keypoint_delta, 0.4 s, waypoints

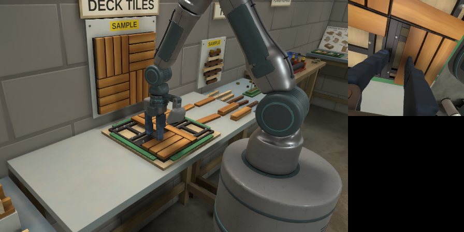R -30 534 929, 4 100 -3, 76 -5 -65, 41. Base. Camera 582, 2 43 90, 100 -5 0

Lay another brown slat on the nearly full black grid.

R533464535501501499501501500 B500500500
